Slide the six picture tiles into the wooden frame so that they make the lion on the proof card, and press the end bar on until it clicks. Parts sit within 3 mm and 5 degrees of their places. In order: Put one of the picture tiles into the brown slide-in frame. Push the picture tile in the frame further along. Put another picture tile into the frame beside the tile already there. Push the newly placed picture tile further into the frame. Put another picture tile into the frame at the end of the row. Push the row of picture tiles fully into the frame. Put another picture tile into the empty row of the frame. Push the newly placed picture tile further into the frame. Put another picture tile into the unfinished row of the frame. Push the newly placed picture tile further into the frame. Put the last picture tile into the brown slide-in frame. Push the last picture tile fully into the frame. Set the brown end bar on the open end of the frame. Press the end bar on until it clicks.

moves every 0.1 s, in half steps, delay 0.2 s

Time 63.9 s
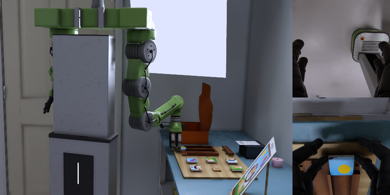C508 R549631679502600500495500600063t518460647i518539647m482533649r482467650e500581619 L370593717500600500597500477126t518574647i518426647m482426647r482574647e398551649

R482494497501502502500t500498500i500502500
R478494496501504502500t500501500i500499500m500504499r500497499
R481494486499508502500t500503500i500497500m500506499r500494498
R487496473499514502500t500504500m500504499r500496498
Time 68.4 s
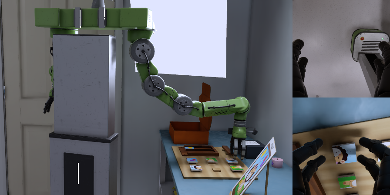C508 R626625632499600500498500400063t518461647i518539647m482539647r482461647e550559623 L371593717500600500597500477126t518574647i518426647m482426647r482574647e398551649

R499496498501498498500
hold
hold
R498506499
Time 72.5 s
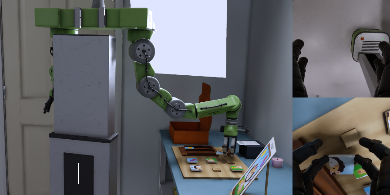C508 R611624641500600500447500415063t518461647i518539647m482532648r482469649e536567625 L371593717500600500597500477126t518574647i518426647m482426647r482574647e398551649

R404500552501604502500
R406500554501604502500
R406502552501604502500
R404502552501604502500
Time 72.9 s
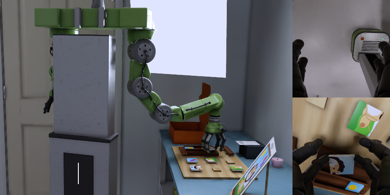C508 R591624652500600501404501473063t518461647i518539647m482532648r482469649e520573625 L370593717500600500597500477126t518574647i518426647m482426647r482574647e398551649

R404500552501604502500
R404500554502604501500
R406500552502604501500
R406500552501604502500
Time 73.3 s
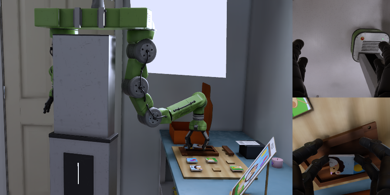C508 R572624663502600501411501546063t518461647i518539647m482532648r482469649e507577622 L370593717500600500597500477126t518574647i518426647m482426647r482574647e398551649

R406500552501604502500
R414502548502596501500
R423502543502584501500
R443506532502562501500
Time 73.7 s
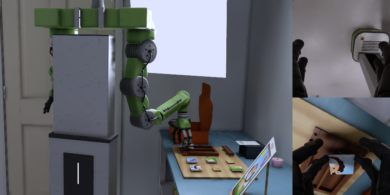C508 R553624673503600500464501593063t518461647i518539647m482532648r482469649e500579619 L370593717500600500597500477126t518574647i518426647m482426647r482574647e398551649

R463508521501540502500
R483512510501520502500
R493512502502508501500
R498508499502502501500
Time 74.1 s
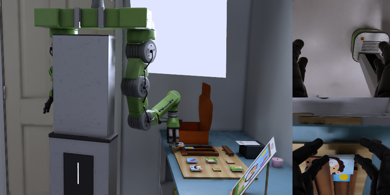C508 R544626678503600499496501600063t518461647i518539647m482532648r482469649e499580618 L370593717500600500597500477126t518574647i518426647m482426647r482574647e398551649

hold
R501500498
hold
hold
hold
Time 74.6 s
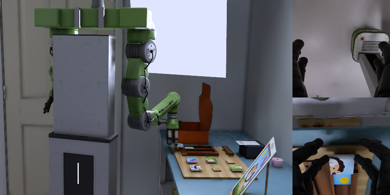C508 R544627679502600500497500600063t518461647i518539647m482532648r482469649e499580617 L370593717500600500597500477126t518574647i518426647m482426647r482574647e398551649

hold
hold
R501500498
hold
hold
R501498498
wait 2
R501502496
R501506496500498500500
R501512498
R501516498
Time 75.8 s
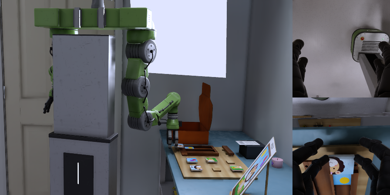C508 R545628678502600500496500600063t518461647i518539647m482532648r482469649e499580617 L370593717500600500597500477126t518574647i518426647m482426647r482574647e398551649

R505516497
R511512497
R517506499
R517502499
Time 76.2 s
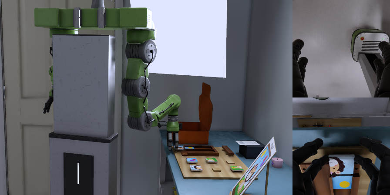C508 R546631678502600500496500600063t518461647i518539647m482532648r482469649e499581618 L370593717500600500597500477126t518574647i518426647m482426647r482574647e398551649

R513500498
R509500498
hold
hold
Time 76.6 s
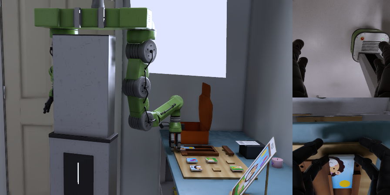C508 R549631678502600500496500600063t518461647i518539647m482532648r482469649e500581619 L370593717500600500597500477126t518574647i518426647m482426647r482574647e398551649

hold
Rm500491499r500509499
Rm500499500r500501500
R501498498499500502500t500499500i500501500m500501500r500499500
R499498498t500498500i500502500m500502500r500499500
R494498498t500497500i500503500m500502500r500498500
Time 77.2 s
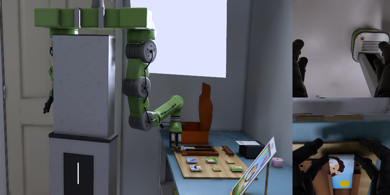C508 R549631678502600500496500600063t518461647i518539647m482533649r482468649e500581619 L370593717500600500597500477126t518574647i518426647m482426647r482574647e398551649

R488496499t500497500i500503500m500502499r500498499
R482494497501500502500t500499500i500501500
R479494494501502502500t500502500i500499500m500503499r500497499
R479494486501508502500t500503500i500497500m500506499r500494499
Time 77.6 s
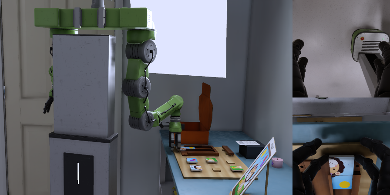C508 R547631678501600500496500600068t518458647i518542647m482535648r482466649e500581618 L370593717500600500597500477126t518574647i518426647m482426647r482574647e398551649

R486496475500514500500m500504499r500495499
R491498464500520500500r500497499
R495500459500522500500
R501500467500518500500
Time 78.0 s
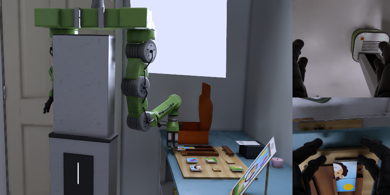C508 R544630675500600500503500600064t518460647i518540647m482540647r482461647e497581614 L370593717500600500597500477126t518574647i518426647m482426647r482574647e398551649

R510500480500510500500m500499500
R523500492r500501500
R534500499
R541498501
